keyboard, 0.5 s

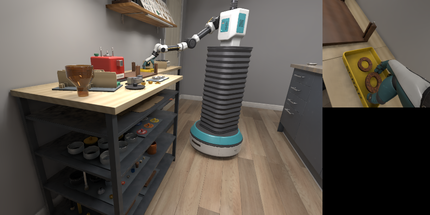R -112 164 1640, 5 100 1, -99 5 -14, 67, tips 15 7 125, 24 86 125, 7 91 125, -10 40 66, -21 39 60. Base. Camera 1025, 1 32 95, 100 -2 0

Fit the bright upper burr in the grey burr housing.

> d8 r46 w3 e1 x3 middle 0 -3 0
